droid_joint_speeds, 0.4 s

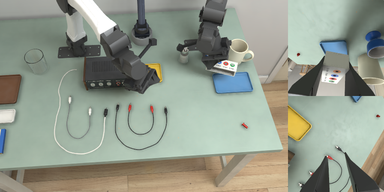R joints 36 16 90 51 70 75, 343 25 147, 10 49 -86, 54 70 47, 38. L joints 22 -20 124 73 117 90, 254 263 108, 21 40 -89, -92 38 -5, 47. Camera 926 -44 998, -51 3 -86, 7 100 -1

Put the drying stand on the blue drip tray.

[0.15, -0.49, 0.56, -0.45, 0.48, -0.12, 0.49, -0.65, 0.32, 0.04, -0.27, -0.04, 0.00, 0.42]
